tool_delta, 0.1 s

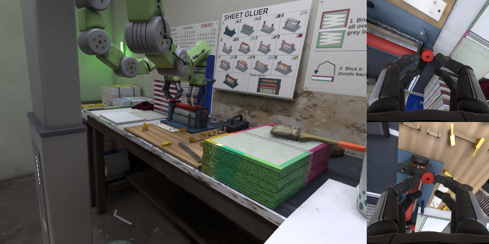R 71 181 1105, -4 100 3, -52 0 -85, 29, tips 19 -23 146, 18 22 147, -18 22 146, -18 -22 146. L -53 180 1282, 3 100 5, -89 0 45, 29, tips 19 23 147, 18 -23 146, -18 -22 147, -18 22 147. Base. Camera 1185, 1 25 97, 100 -5 0

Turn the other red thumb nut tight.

R503509499497500440500i500500500m500500500r500500500 L503508501496500440500t500500499i500501500m500501499r500499499 B500500500
